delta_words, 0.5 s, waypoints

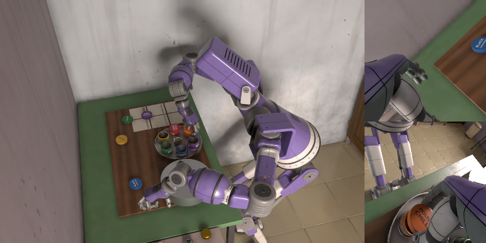R -26 1313 1428, -16 97 19, 63 24 -74, 52, tips 15 13 124, 23 80 125, 6 80 125, -10 42 56. L -161 1280 947, 0 100 0, 100 0 1, 79, tips 15 1 125, 24 -93 126, 6 -94 126, -10 -40 66. Base. Camera 1396, -3 67 75, 100 5 0

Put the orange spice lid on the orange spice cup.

R left 3 down 14 away 8 tipnear 3 tipright 2 close 15t500515498i499493499m500490498r500500500 L right 0 open 1t500500500i500500500m500500500r500500500 B500500500
